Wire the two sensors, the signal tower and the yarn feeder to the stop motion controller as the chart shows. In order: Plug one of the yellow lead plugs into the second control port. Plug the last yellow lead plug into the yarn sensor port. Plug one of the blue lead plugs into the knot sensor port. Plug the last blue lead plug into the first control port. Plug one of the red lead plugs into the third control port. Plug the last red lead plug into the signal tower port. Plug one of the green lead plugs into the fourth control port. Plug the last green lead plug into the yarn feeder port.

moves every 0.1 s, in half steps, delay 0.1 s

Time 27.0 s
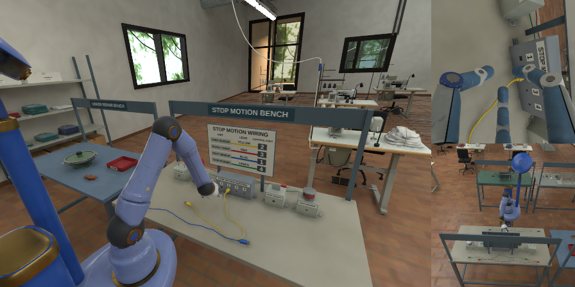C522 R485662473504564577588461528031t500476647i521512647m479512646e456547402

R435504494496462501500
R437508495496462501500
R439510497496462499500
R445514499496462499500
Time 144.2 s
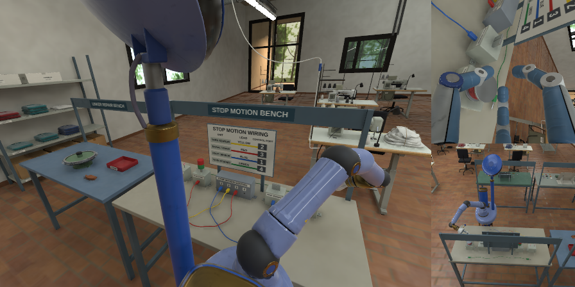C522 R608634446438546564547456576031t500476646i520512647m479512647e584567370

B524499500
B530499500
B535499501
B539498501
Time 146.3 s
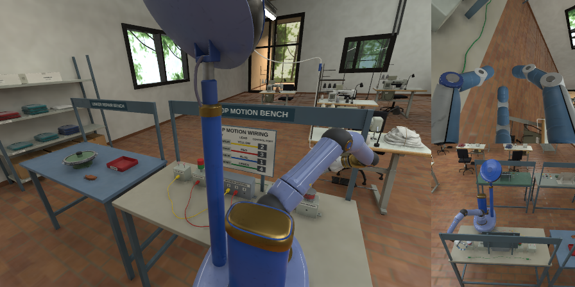C522 R628634484438546564547456577031t500476646i520512647m479512647e604567408

R499530498492500492500
R497548497488500489500
R497568495486500488500
R496582493485500486500
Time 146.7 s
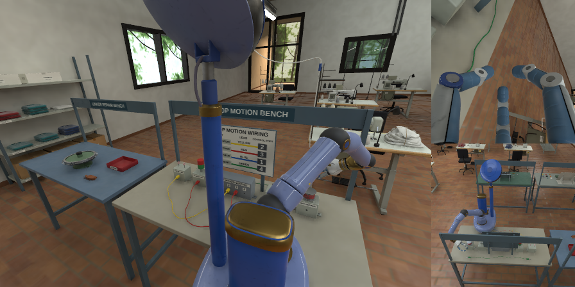C522 R628643484442554561544458579031t500476646i520512647m479512647e603567410

R497590495485500486500
R497590495485500486500
R497580495487500486500e504518516
R497566495489500487500
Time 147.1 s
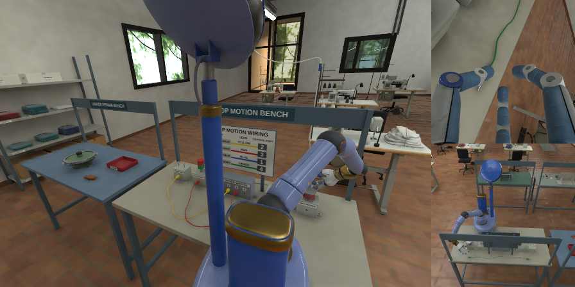C522 R627662482447565554540462584031t500476646i520512647m479512647e604572415

R499546498492500492500
R498526500495500495500
R500510500
hold
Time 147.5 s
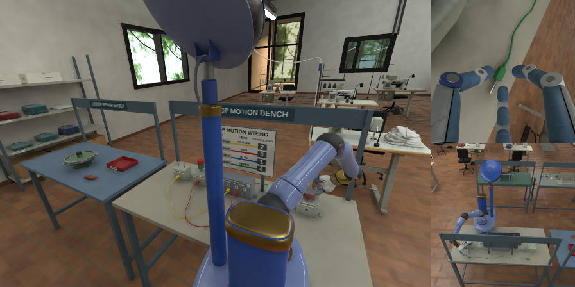C522 R627671482451570551538464585031t500476646i520512647m479512647e604574417

R500500500
hold
R500500500
R500504506
R499510512500502500500
R499518520500504500500
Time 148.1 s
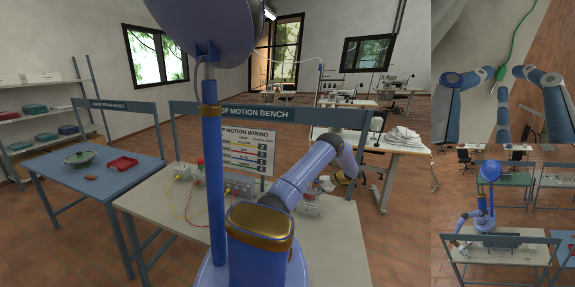C522 R627672482451571551538464585031t500476646i520512647m479512647e604575418

R500524527500504500500
R500528525498504500500
R500528518
R497522512
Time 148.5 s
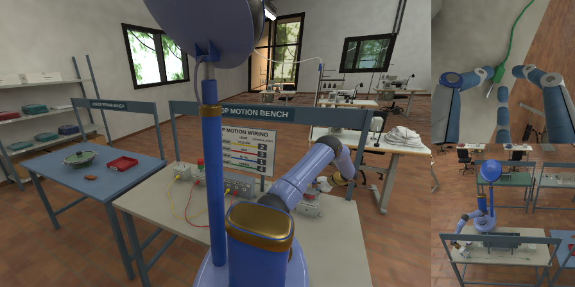C522 R627677487452571552540465585031t500476646i520512647m479512647e605579421

R497520505
R498514501
R500510500
Rt500498501
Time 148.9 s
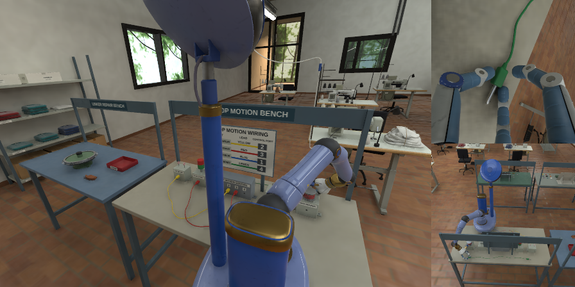C522 R626681489452571552540465585030t500478646i520512647m480512647e606582423

Rt500497502
Rt500496502
hold
R500508502t500499502i497498500m501498501
Rt500505502i492496500m506495501
Rt500503500i494497498m504496498
Rt500512494i482490490m517489490
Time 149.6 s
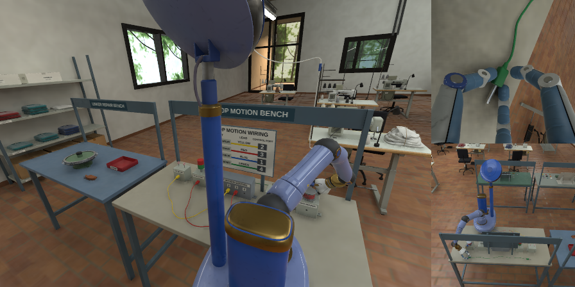C522 R626681489452571552540465585021t500483646i516510647m484511647e606582423

Rt500519489i474485481m526483481
Rt500521488i475485481m528482480
Ri483490488m525482481
Ri485491490
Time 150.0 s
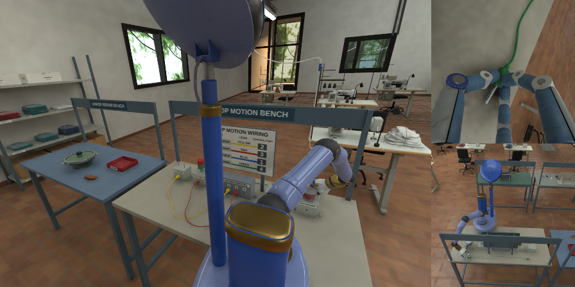C522 R626681489452571552540465585007t500485644i504503639m488510645e606582423

Rt500520488i487492491m524481480
hold
R500502500
R500498498
R500492498499500498500
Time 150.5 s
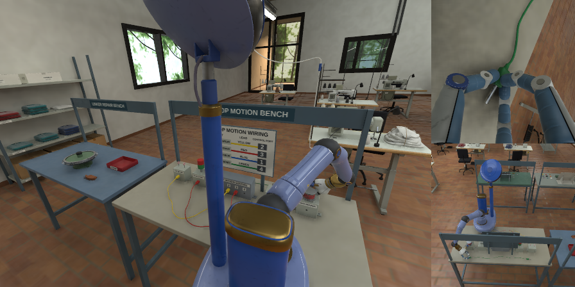C522 R626681489452571552540465585007t500485644i504502639m488510645e606582423

R503484497493500494500i488493492m523480481
R505478495490500489500t500516492i494497498m517482487
R509474488485500486500t500514492i497498499m515483488
R517476480482502483500i498498499
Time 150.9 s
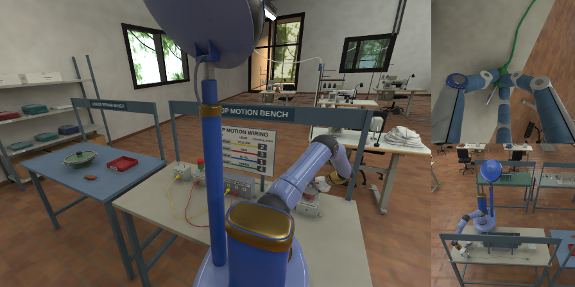C522 R627678488456576548538467586006t500485645i502501639m487509645e603579423

R526480469482500483500t500516491i496498498m517482486
R532486461486500488500t500519489i494496496m519481483
R537496458495500497500t500518490i495497498m518481485e515500481
R538506454505500505500t499515492i498499500m515482488
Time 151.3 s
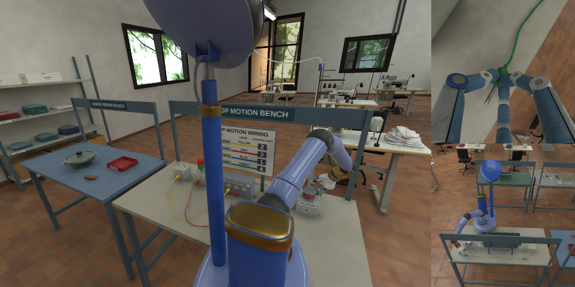C522 R633675481465585540536473589006t500485645i502501639m487509645e598573424

R535512459514500512500i499499500
R527516467518500517500t499516491m515482487
R518522478518500517500
R512522486515500514500t499518490i498499499m516481486
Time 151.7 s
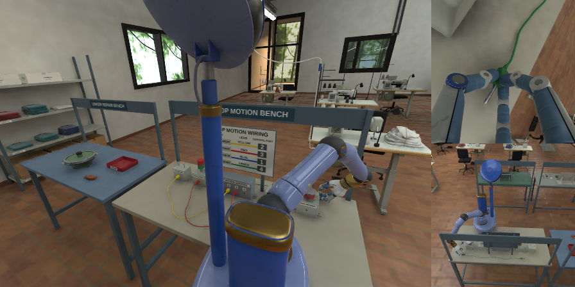C522 R640677473457577548539468586006t500484645i502501639m487508645e607578417

R504520493510500509500t499517491i500499500m515482487
R500516498t499517491i500500501m515481487
R500510500t499517491
R500508500
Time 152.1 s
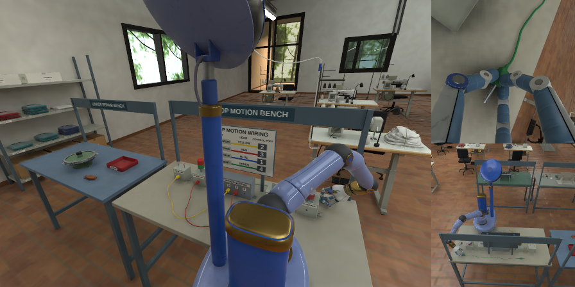C522 R641681472453571552541465584007t500484645i503501640m487508645e612585414

Rt499520488i497498499m518480484
R500504502500500500500t499522486i494497497m521479481
Rt499524484i492495495m524478479
Rt499524484
R500500500500500500500t499524485
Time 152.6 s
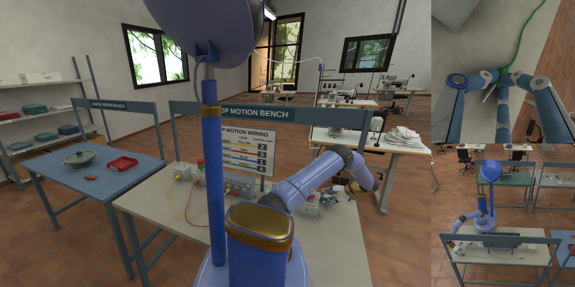C522 R641681472453571553541464584007t500484645i503501639m487508645e612585414

Rt499523485i493495496
hold
Rt499524485m523477478
R500500500500500500500
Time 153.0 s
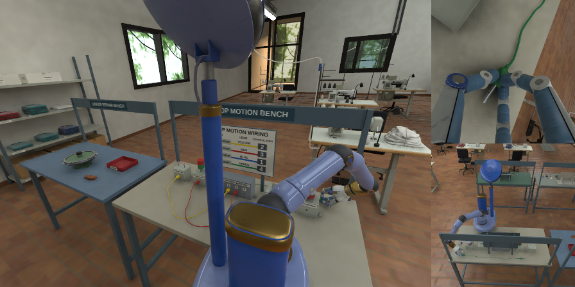C522 R641681472452570553541464584007t500485645i503501640m487508645e613586414

hold
Rt499523485i494496496
hold
Rt499522486i495496497m524478479
R500502500t499511494i497498499m512489492
R500504502498500500500t500499500i500500501m500500501
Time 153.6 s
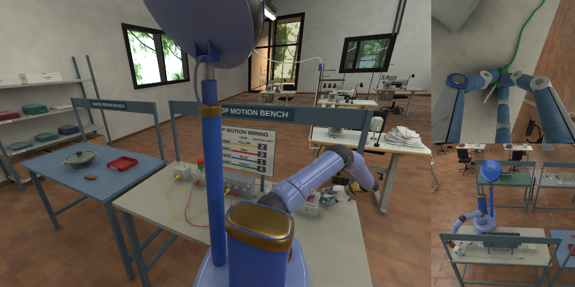C522 R641681472452570553541464584007t500485645i503501640m487508645e613586414

Ri501501500m499500500
Rt500499500i502501501m499500500
Rt500499499i503502500m498500499
Rt500497500i504502501m497501500
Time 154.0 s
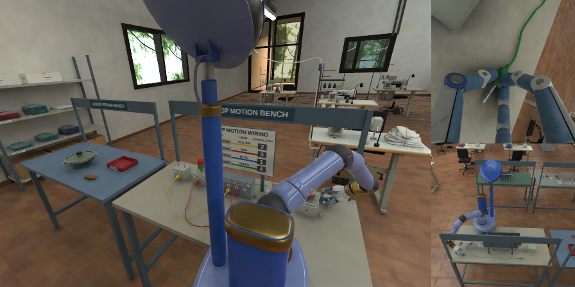C522 R641681472452571553541465584010t500483645i504502640m485510646e613586414

Rt500496500m497501499
R500502500t500496501m497501500
Rt500495501
hold
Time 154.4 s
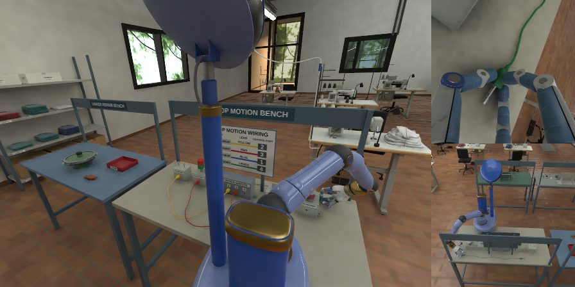C522 R641681472452571552541465584015t500482644i507504641m483511645e612586414

Rt500495502
Rt500495502m499500500
Rt500494502
hold
R500500500t500494503
R500496500t500494503
R498486500t500494503
R498476500
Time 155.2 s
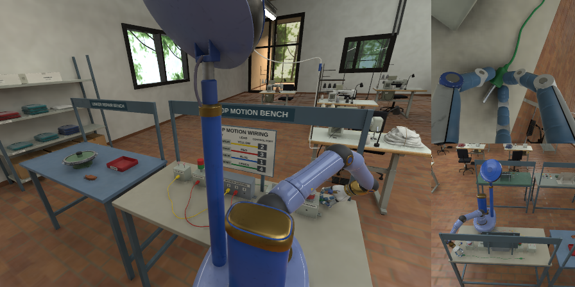C522 R641681472453571552541465584019t500477646i508504641m482511645e612586414

R500466500t500501500i505504502m499500501
R500460500i509506504m498501501
R500464500i510506505
R500474500i508505504
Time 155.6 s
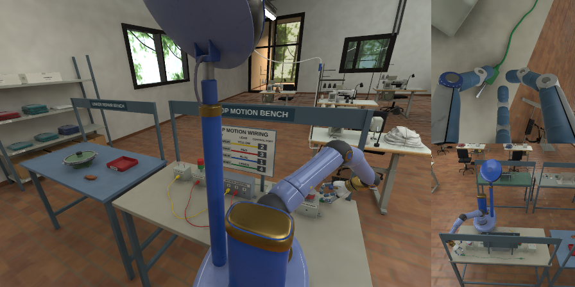C522 R641673472453571552541465584025t500476646i513508643m481511646e610581414

R500486500i505503502m499501501
Ri503502501
Ri502501501
Rt500499500
hold
R497500505500502502500
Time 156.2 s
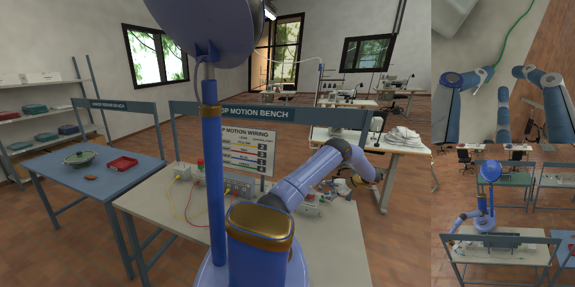C522 R641671472453571552540465584031t500477646i520512647m479512647e609579413

R493498513501506504500
R485498527504510509500
R477498544505516514500
R472496555506520516500
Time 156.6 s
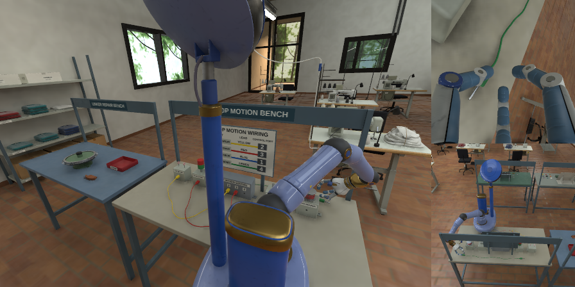C522 R639670475452568555545466582032t500476646i520512647m479512647e609579414

R468494562508524518500
R472492561509526521500e500502502
R478492563511526521500e502504499
R486490563512528519500
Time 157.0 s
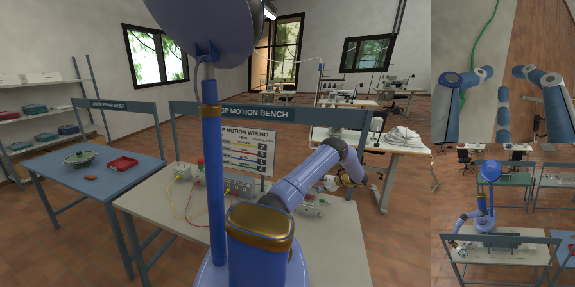C522 R633669488453559566563469572032t500476646i520512647m480512647e608579416

R493488562513530516500
R500486560513530514500
R508482558514530512500
R517480556514532510500
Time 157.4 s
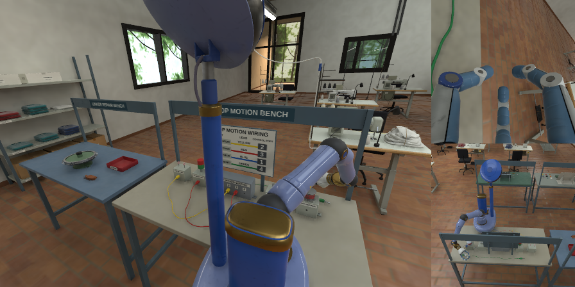C522 R631666502462547579580473554032t500476646i520512647m480512647e608580417

R526480554515532508500
R531478549515532506500
R536476544516534504500
R542476537514534501500
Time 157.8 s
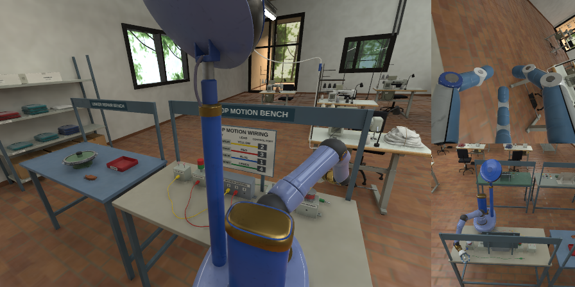C522 R637662514478537590591475532032t500476646i520512647m480512647e608581418

R547476534513534499500
R552474530513534499500
R554476524513534499500
R555476520511536499500
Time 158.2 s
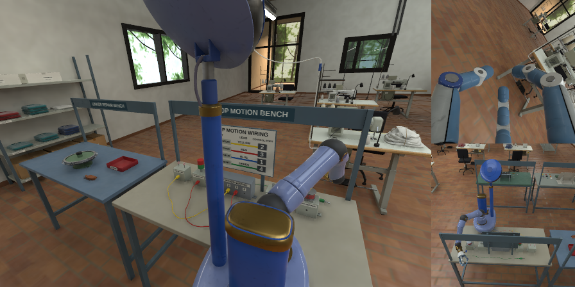C522 R647656522501528596596474507032t500476646i520512647m480512647e609581418

R556476516509536498500
R555478510509536498500
R554480505507536498500
R553482501506536500500
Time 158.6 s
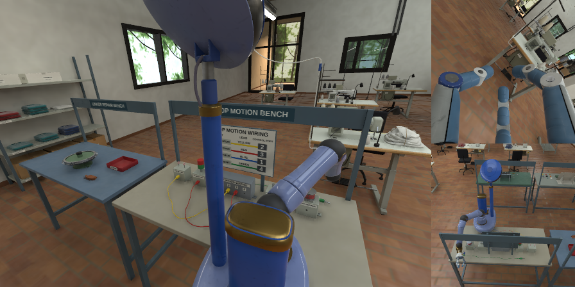C522 R660651526525521594595475480032t500476646i520512647m480512647e608582419

R552482498504536501500
R549486494503536505500
R545488493502536507500
R539490491500536506500
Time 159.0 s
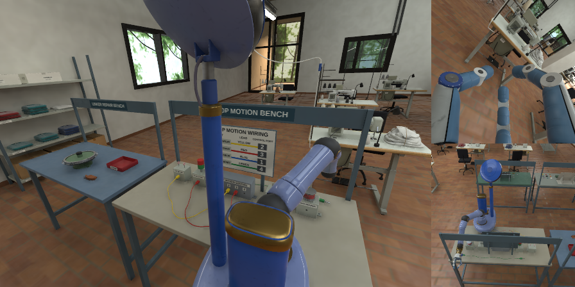C522 R671648525548519586587478456032t500476646i520512647m480512647e605581423

R531494491500534510500
R521498491501532515500
R510502492500530518500
R494504499501528521500
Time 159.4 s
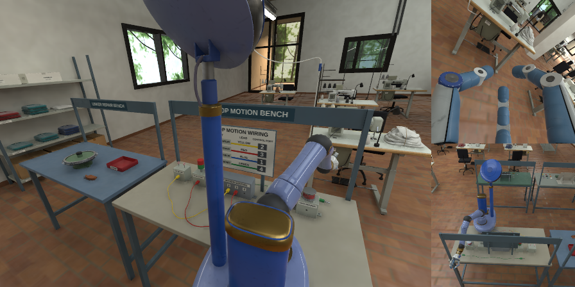C522 R678647523565524572576485437032t500476646i520512647m480512647e599580429

R478504507502526523500
R462502511504524524500
R451498515509522523500
R450492510512522519500
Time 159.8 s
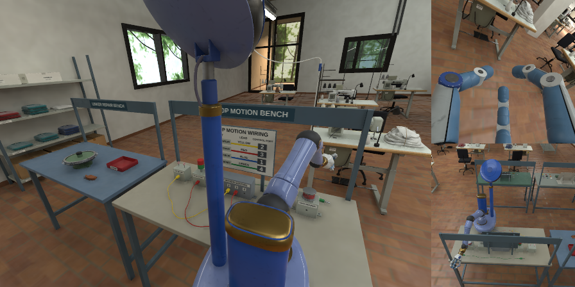C522 R674649524572534560565499424032t500476646i520512647m480512647e591576435

R456486503513526514500
R467484494513528507500
R480484483510530502500
R495484470504534499500
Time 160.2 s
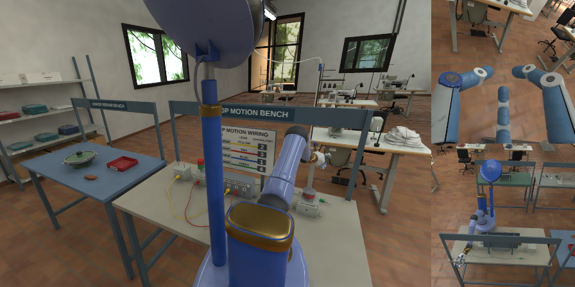C522 R665647524578537551550513414032t500476646i520512647m480512647e581572440

R502488459502536499500
R503494453499536498500
R507498448496536499500
R503504447493536504500
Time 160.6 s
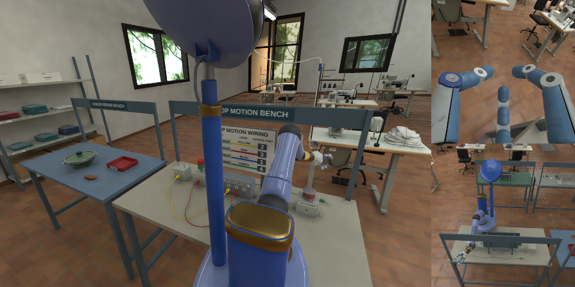C522 R665645516588536531527515405032t500476646i520512647m480512647e575572442

R499510444490536508500
R494516443489534510500
R489520444489532512500
R484522447486532515500
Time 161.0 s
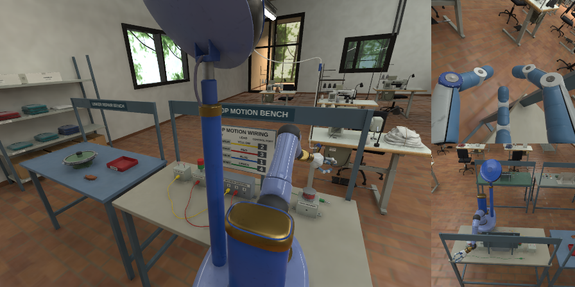C522 R664648503591542506502510401032t500476646i520512647m480512647e575572443

R480524450485530519500
R472526454486528521500
R467526457486526521500
R464528462487522526500
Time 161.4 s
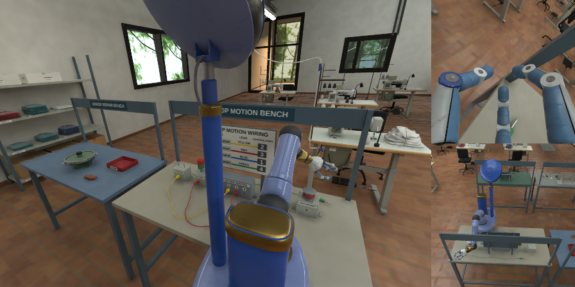C522 R659653492583553483481499402032t500476646i520512647m480512647e577573443

R461528466487520528500
R456526469489520528500
R451526473489518528500
R450528477490516531500
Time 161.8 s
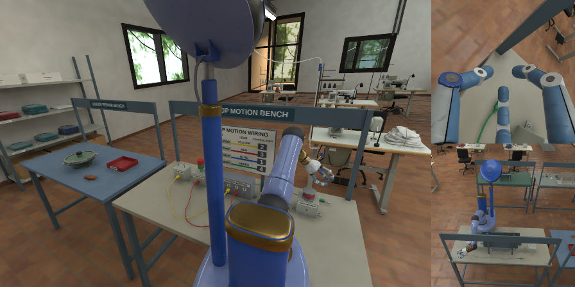C522 R650660484568565467468486406032t500476646i520512647m480512647e579575442

R449530481492514531500
R456528487493512527500
R466530489494510523500
R479530493496506516500
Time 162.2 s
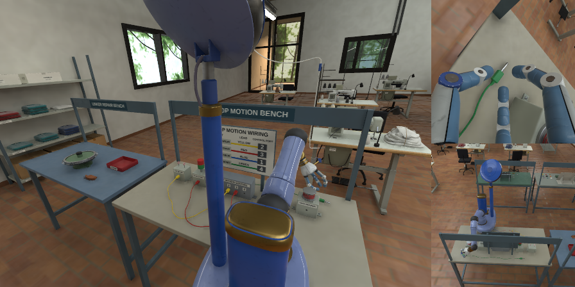C522 R639666480549575456463473411032t500476646i520512647m480512647e582577442

R489526495
R497516497
R500506500500500502500
R500500500
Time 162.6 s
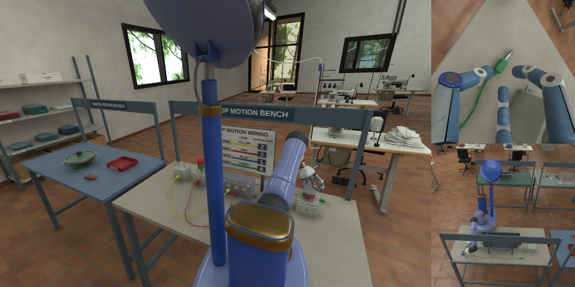C522 R635672478543578454463469413032t500476646i520512647m480512647e584580442

hold
hold
R503502497499498498500
R504506493497494497500
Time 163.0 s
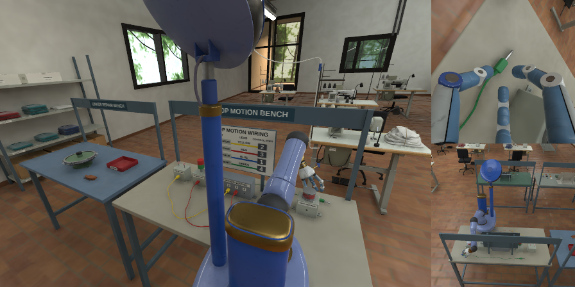C522 R635672478543578454463468413032t500476646i520512647m480512647e584580442

R507514487495488495500
R511522480492482492500
R510528478492480492500
R509528482494484492500
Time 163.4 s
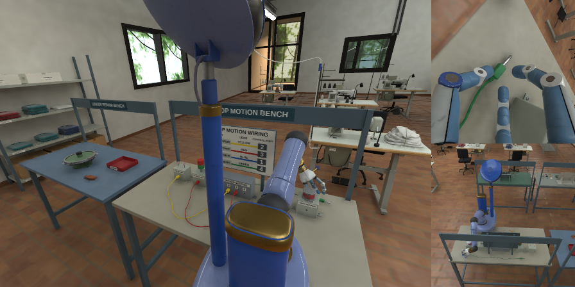C522 R637676475551573455470466411032t500476646i520512647m480512647e583580443

R507526487497490495500
R506524493
R503518497
R502510499
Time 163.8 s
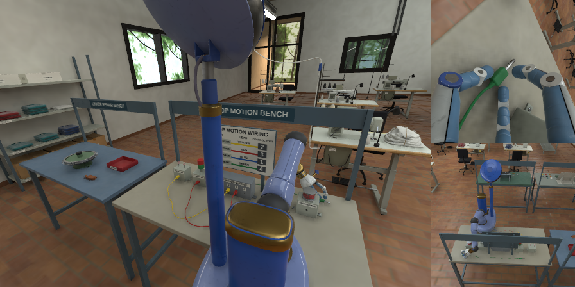C522 R639681473556571457475465410031t500476646i520512647m480512647e583581444

R500508498t500499501
Rm499499500
hold
Rt500497502
Ri499500500
Rt500503501i494497500m504496500
Rt500509501i491495500m509494500
